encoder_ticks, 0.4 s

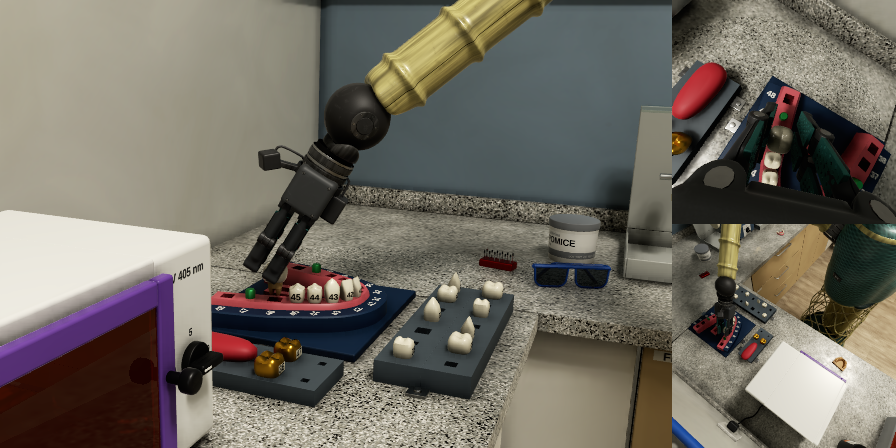R joints 127 22 33 100 -68 -21 22, 856 -71 99, 41 30 -86, 60 -80 0, 29. Torso joints 667. Base. Camera 117 578 380, 67 -71 -23, -72 -69 2
3497,2302,2423,3190,1272,1805,2298,29,667,0,0,2048

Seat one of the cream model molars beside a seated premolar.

3500,2264,2393,3188,1259,1808,2326,0,667,0,0,2048
